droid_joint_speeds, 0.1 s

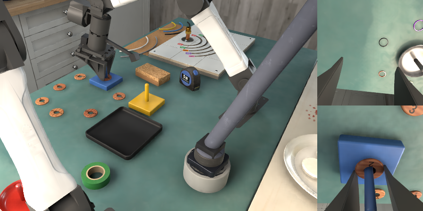R joints 26 40 70 56 90 -1, 473 -100 31, 22 11 -97, -45 89 0, 39. L joints 0 25 75 81 88 3, 397 295 117, -2 -3 -100, -6 100 -3, 75. Camera -198 400 505, 53 -61 -59, -74 -67 3

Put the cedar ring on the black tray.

[0.00, 0.05, -0.21, 0.29, 0.00, 0.00, 0.62, 0.00, 0.00, 0.00, 0.00, 0.00, 0.00, 0.00]
